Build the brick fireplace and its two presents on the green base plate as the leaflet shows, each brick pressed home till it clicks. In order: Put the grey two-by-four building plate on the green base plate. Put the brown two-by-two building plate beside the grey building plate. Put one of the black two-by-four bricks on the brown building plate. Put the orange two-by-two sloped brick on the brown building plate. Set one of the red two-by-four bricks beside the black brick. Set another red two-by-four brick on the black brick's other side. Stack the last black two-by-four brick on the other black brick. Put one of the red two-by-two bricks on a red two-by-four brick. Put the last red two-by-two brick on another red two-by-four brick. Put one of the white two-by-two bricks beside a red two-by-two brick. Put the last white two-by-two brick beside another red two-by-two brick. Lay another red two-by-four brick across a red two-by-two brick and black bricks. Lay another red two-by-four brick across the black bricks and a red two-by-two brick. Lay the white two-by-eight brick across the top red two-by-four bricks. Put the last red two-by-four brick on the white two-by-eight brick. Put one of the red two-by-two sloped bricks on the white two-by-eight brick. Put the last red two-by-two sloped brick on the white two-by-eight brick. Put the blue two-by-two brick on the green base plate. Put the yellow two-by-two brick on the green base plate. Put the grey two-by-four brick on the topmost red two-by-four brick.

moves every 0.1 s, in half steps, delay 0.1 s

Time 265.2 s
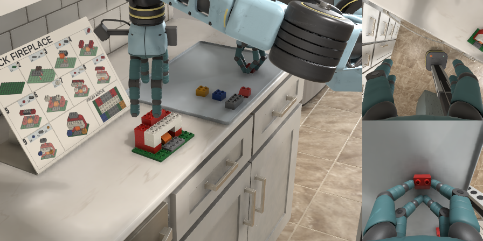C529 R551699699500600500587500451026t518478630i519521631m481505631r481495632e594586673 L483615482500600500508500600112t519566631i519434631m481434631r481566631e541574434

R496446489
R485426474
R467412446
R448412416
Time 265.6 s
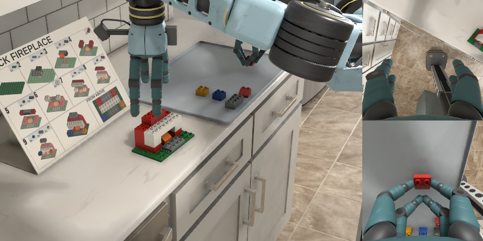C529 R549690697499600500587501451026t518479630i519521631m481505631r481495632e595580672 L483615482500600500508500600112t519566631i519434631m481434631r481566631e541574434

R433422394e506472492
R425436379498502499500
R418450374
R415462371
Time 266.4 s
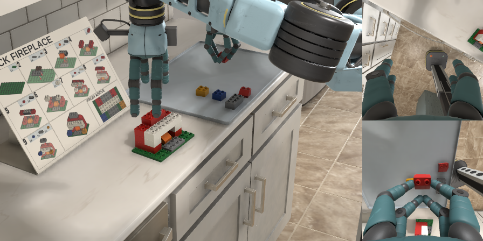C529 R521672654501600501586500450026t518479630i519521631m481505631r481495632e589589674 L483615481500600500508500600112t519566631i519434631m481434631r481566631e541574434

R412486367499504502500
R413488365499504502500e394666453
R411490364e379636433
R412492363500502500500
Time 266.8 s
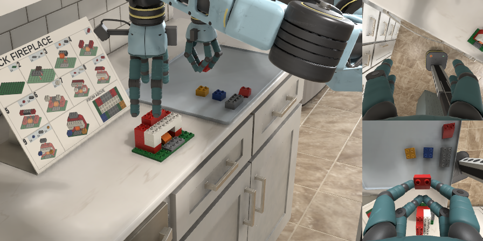C529 R508670635501600500585500448026t518479630i519521631m481505631r481495632e579612671 L483615482500600500508500600112t519566631i519434631m481434631r481566631e541574433

R412494363
R414496363500502500500
R414496363e379522403
R414498363e385502399
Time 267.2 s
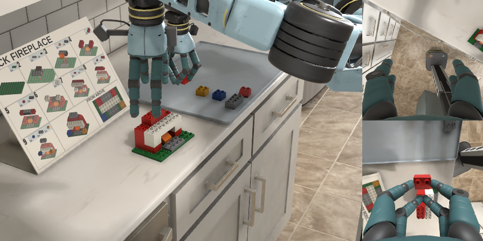C529 R492669612502600500585499447026t518478630i519521631m481505631r481495632e557627656 L483616481500600500508500600112t519566631i519434631m481434631r481566631e541574433

R416502369e397494393
R419506372499502502500
R427512384
R435516399
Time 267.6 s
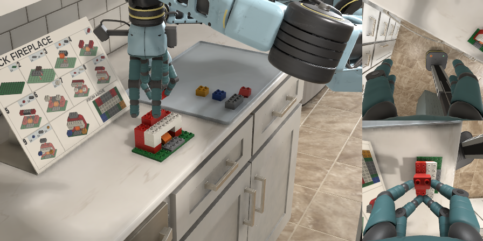C529 R477670590502600500584498446026t518478630i519521631m481505631r481495632e538627638 L483616481500600500508500600112t519566631i519434631m481434631r481566631e541574433

R450524421
R464528443500500504500
R480530467
R490526487
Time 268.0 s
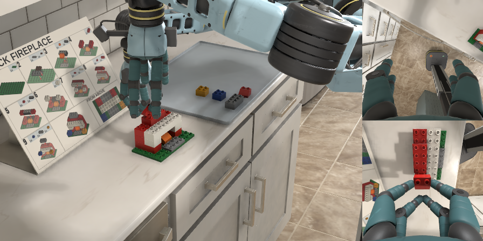C529 R468673576502600501584499446026t518478630i519521631m481505631r481495632e530625622 L483616481500600500508500600112t519566631i519434631m481434631r481566631e541574433

R498518499
hold
hold
hold
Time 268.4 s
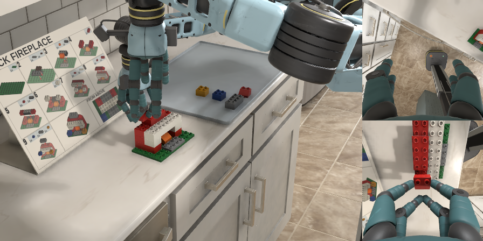C529 R467676575501600501584499446026t518478630i519521631m481505631r481495632e529626619 L483616481500600500508500600112t519566631i519434631m481434631r481566631e541574433

hold
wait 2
R504500506
hold
hold
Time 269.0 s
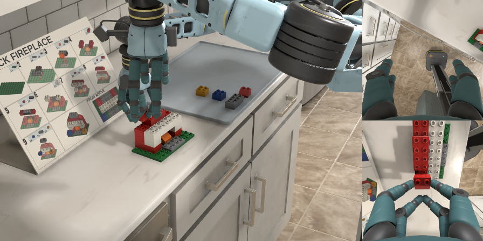C529 R467676575501600501584500446026t518478630i519521631m481505631r481495632e529626620 L483616481500600500508500600112t519566631i519434631m481434631r481566631e541574433

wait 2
R504504506t501513495i500479491m500477486r500524486
R502510510500502500500t501522491i500467483m500467476r500534476
R502520510t500525488i500463478m500463470r500538470
R504526506t500525489i500462478m500462470
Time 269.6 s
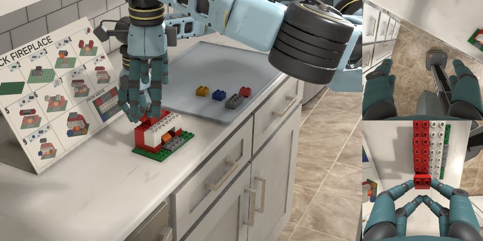C529 R467677576501600500584500446025t519479630i519521631m481505631r481495631e530626620 L483616481500600500508500600112t519566631i519434631m481434631r481566631e541574433

R503526503
R504522502r500537470
hold
hold
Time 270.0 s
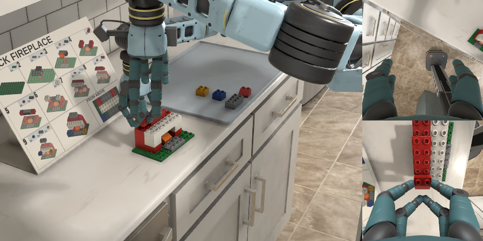C529 R467682576501600501584499445025t519480630i519520631m481505631r481495631e530627620 L483616481500600500508500600112t519566631i519434631m481434631r481566631e541574433

hold
hold
hold
R503500503498498499500
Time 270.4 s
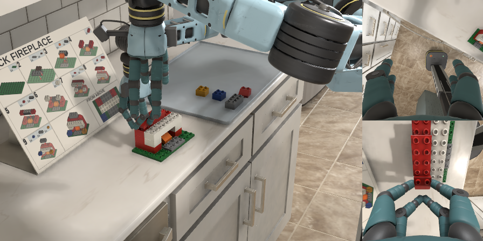C529 R468682577501600501584500445025t519480630i519520631m481505631r481495631e531628620 L483616481500600500508500600112t519566631i519434631m481434631r481566631e541574433

hold
R502504505498498499500
R503508503
hold
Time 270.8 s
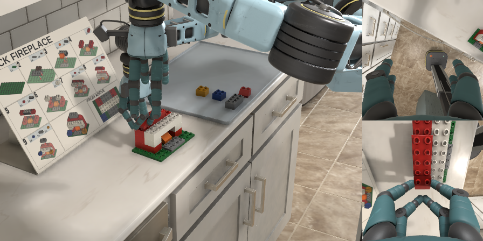C529 R467683577502600500584499446025t519480630i519520631m481505631r481495631e531628620 L483616481500600500508500600112t519566631i519434631m481434631r481566631e541574433

R504504500
hold
R505500498
R502500501
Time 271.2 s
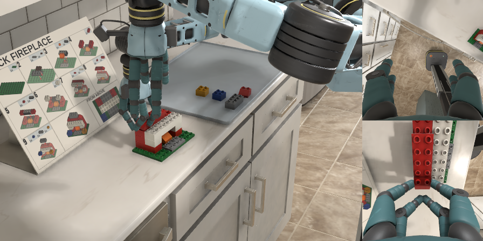C529 R468684577501600500584499446025t519480630i519520630m481505631r481495631e531628620 L483616481500600500508500600112t519566631i519434631m481434631r481566631e541574433

R497500503
R498500505
R503500508
R507502505
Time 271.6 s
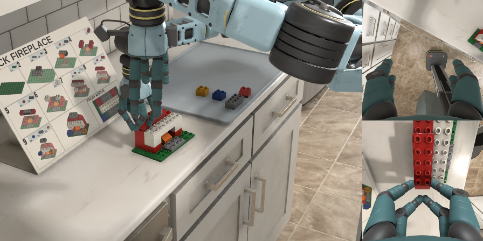C529 R467684577502600500584498446025t519480630i519521631m481505631r481495631e530628620 L483616481500600500508500600112t519566631i519434631m481434631r481566631e541574433

R505506502i501462477
R504514500
R504524500
R504526502
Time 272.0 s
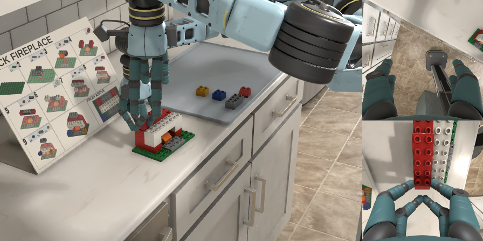C529 R467685577501600500584499446025t519479630i519520630m481505631r481495631e531628620 L483615481500600500508500600112t519566631i519434631m481434631r481566631e541574433

R504518502i501462478
R504508502
R502500501i500463479
R502498501
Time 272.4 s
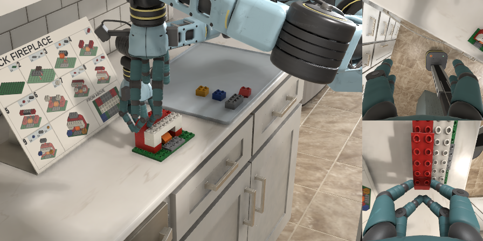C529 R468685577501600500584499446025t519479630i519520630m481505631r481495631e531628619 L483616481500600500508500600112t519566631i519434631m481434631r481566631e541574433

hold
R504500502
hold
hold
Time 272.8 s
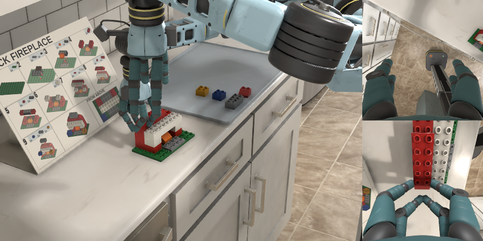C529 R467685577502600500584499446025t519479630i519520630m481505631r481495631e531628620 L483616481500600500508500600112t519566631i519434631m481434631r481566631e541574433

hold
Rt500492500i500501499
Rt500488500i500509500
Rt500486500i500509499
Rt500492500i500510500
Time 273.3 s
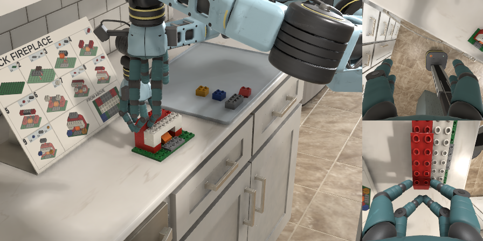C529 R468685577502600500584499446036t519471630i519523630m481505631r481495631e531628620 L483616481500600500508500600112t519566631i519434631m481434631r481566631e541574433

Rt500501501
Rt500505501i500501501
Rt500505501
Ri500498501
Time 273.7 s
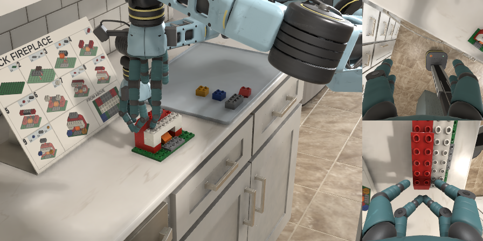C529 R467685577502600500584499446044t519470630i519530630m481505631r481495631e531628620 L483616481500600500508500600112t519566631i519434631m481434631r481566631e541574433

hold
hold
R504488502
R505474504
R518458519
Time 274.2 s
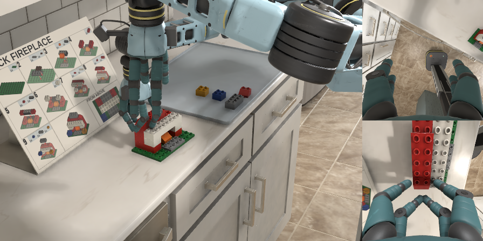C529 R468684577501600500584499446041t519471631i519528631m481505631r481495631e531628620 L483616481500600500508500600112t519566631i519434631m481434631r481566631e541574433

R536446538497498501500
R565448566495496502500
R588458592492496503500e570518614
R605472608491496505500
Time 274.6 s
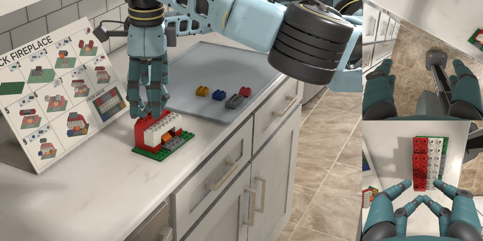C529 R474676583500600498585499447041t519471631i519528631m481505631r481495631e534628629 L483616481501600500508500600112t519566631i519434631m481434631r481566631e541574433

R613482616489494504500
R615490616489494506500
R615494616487492505500
R615498615487492505500
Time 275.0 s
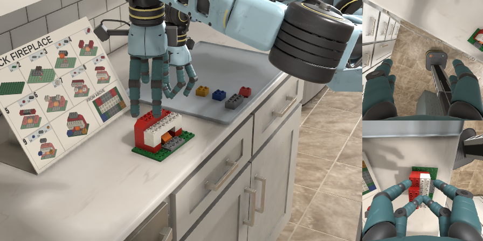C529 R492673602495600491586500450041t519471631i519528631m481505631r481495631e552629651 L483615481500600500508500600112t519566631i519434631m481434631r481566631e541574433

R615502615487492505500
R615506615487492505500
R615508615487492505500
R614512612487492505500
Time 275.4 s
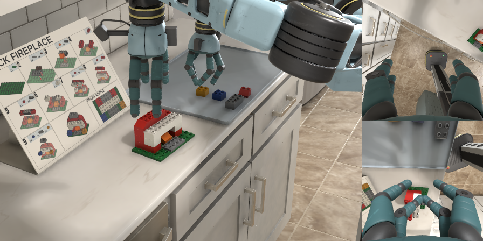C529 R511673622491598483589500453041t519471631i519528631m481505631r481495631e578614670 L483615481501600500508500600112t519566631i519434631m481434631r481566631e541574433

R611516610487492505500e574292496
R606524611487494505500e558340478
R601532608489496506500
R590542597493498506500
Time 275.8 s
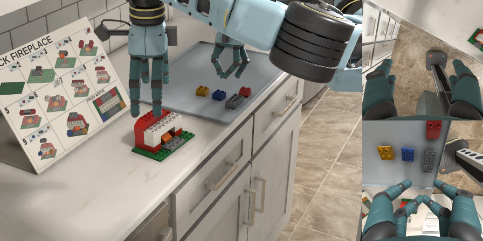C529 R530677640489596475591499458041t519471631i519528631m481505631r481495631e593579672 L483616481500600500508500600112t519566631i519434631m481434631r481566631e541574434

R575552582
R554556557497498501500
R535556535
R520546515
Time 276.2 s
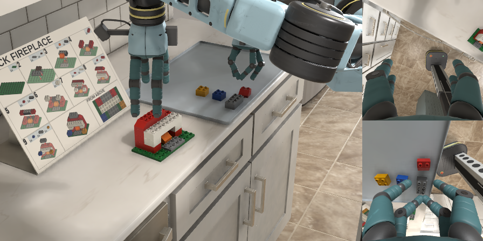C529 R542687653487595471591500459041t519471631i519528631m481505631r481495631e597575670 L483615482500600500508500600112t519566631i519434631m481434631r481566631e541574434

R508532506
R504516500
R503506499
hold
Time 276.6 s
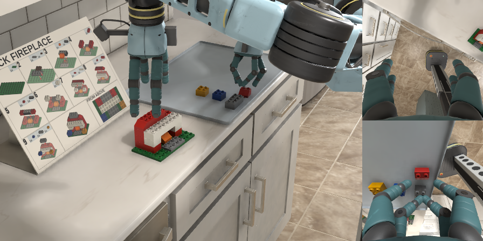C529 R543691654488595471591499459041t519471631i519528631m481505631r481495631e596578671 L483616481500600500508500600112t519566631i519434631m481434631r481566631e541574434

hold
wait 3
R502498496
hold
R502498496
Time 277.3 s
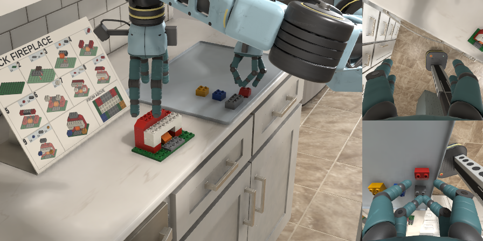C529 R543691654488595471591500459041t519471631i519528631m481505631r481495631e596578671 L483615481500600500508500600112t519566631i519434631m481434631r481566631e541574434

hold
hold
hold
R501508498
R499518497
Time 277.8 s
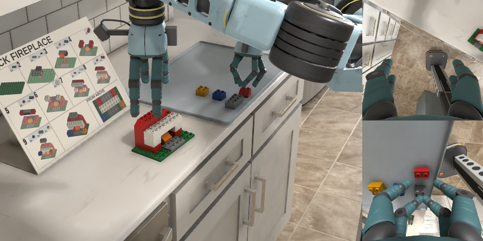C529 R543691654488595471591500459041t519471631i519528631m481505631r481495631e596578671 L483615481500600500508500600112t519566631i519434631m481434631r481566631e541574434

R499524497
R499526497
R500524500
R503518499
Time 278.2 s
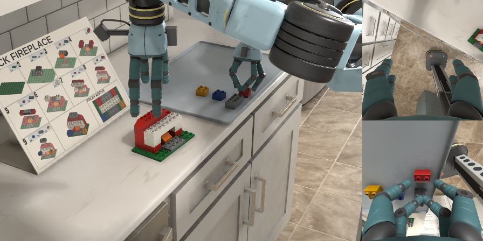C529 R542695653488595471591500459041t519471631i519528631m481505631r481495631e595581672 L483615481500600500508500600112t519566631i519434631m481434631r481566631e541574434

R503512499
hold
hold
hold
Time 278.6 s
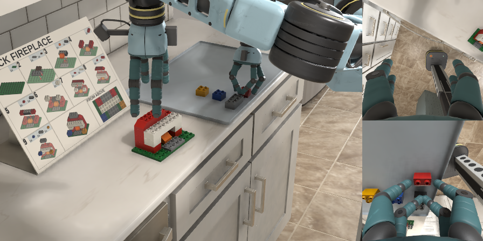C529 R543698653488595471591500459041t519471631i519528631m481505631r481495631e594583673 L483615481500600500508500600112t519566631i519434631m481434631r481566631e541574434

Rt500504500i500495500m500480488r500520488
Rm500501500r500499500
Rt500504500m500501500r500499500
Rt500504500i500496500r500499499
Rt500504500i500496500m500500499r500500499
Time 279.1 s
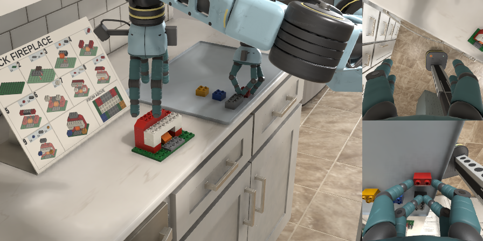C529 R542698653488595471591500459032t519476631i519524631m481507632r481493632e594583673 L483615481500600500508500600112t519566631i519434631m481434631r481566631e541574434

Rt500504500i500496500m500499499r500501499
Rt500501499i500497499m500497498r500503498
Rt500505498i500490497m500490495r500510495
Rt500510497i500484495m500484492r500516492
Rt500511497i500483494m500482491r500518491
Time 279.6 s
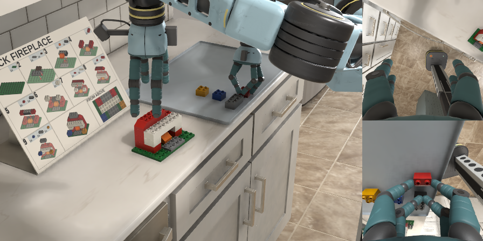C529 R543698653488595471591500459028t519478630i519522631m481506631r481494631e594583673 L483615481500600500508500600112t519566631i519434631m481434631r481566631e541574434

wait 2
R503488499
R501474498
R497446497502498501500
R488422488502490501500
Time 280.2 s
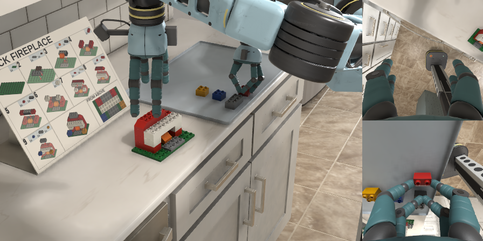C529 R543696653488595472591500459026t519479630i519521631m481505630r481494631e594582672 L483615482500600500508500600112t519566631i519434631m481434631r481566631e541574434

R467402470500468500500
R449396453500442500500
R434410442500420500500
R429432438500406500500
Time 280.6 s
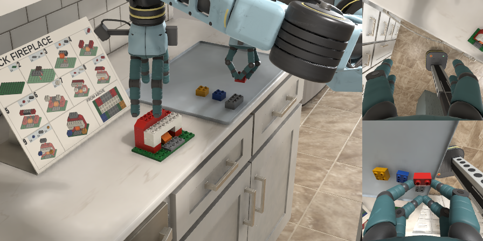C529 R537679648493595471598500479026t519479630i519521631m481505630r481494631e596576671 L483615481500600500508500600112t519566631i519434631m481434631r481566631e541574434

R427452442498400499500
R433466444498398499500
R436476447500398500500
R440480447502396501500e411648483
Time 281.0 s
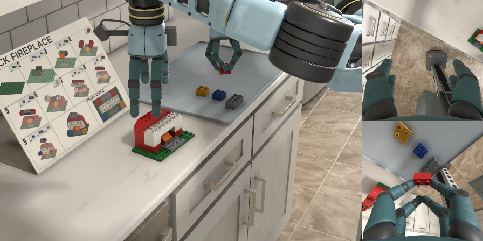C529 R526672639509595471596500529026t519479630i519521631m481505630r481494631e590590674 L483616481500600500508500600112t519566631i519434631m481434631r481566631e541574434

R442484448502396501500e401630467
R443486446502396501500e393606455
R444490444502396501500
R444492444502396501500e395550447
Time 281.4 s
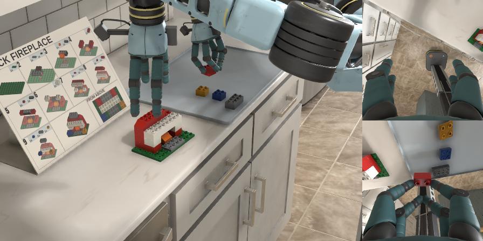C529 R516669632524595481562500579026t519479630i519521631m481505630r481494631e575612670 L483615482500600500508500600112t519566631i519434631m481434631r481566631e541574433

R446492445502396501500e395510451
R446492445501396503500e399478457
R445494447501396503500e404466455
R443496446501398503500e412464452
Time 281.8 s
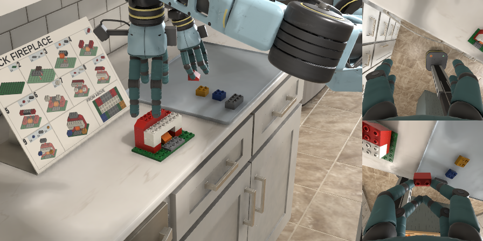C529 R507668623530595499505500600026t519479630i519521631m481505630r481494631e557617661 L483616481500600500508500600112t519566631i519434631m481434631r481566631e541574433

R441498445499400502500e418464448
R440500443499402502500e425474443
R440506443499410502500e435484440
R441512445499422502500e447496442
